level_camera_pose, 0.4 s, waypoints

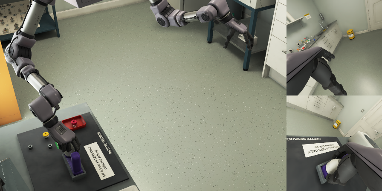R -336 1139 1162, -2 100 0, 88 1 -47, 47, tips 15 16 124, 23 78 125, 5 78 125, -11 40 66, -27 37 59. L 435 929 1626, 6 99 -12, -94 9 32, 96, tips 15 12 123, 26 -105 124, 5 -106 125, -16 -106 122, -40 -102 103. Base. Camera 1990, -1 60 80, 100 2 0
R416785540498600500588501453047t500500500i500500500m500500500r500500500l500500500 L609732657506599488406509532096t500500500i500500500m500500500r500500500l500500500 B500500500

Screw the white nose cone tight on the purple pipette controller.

R416784540500600500594500534047i499500501m500501500l500500499
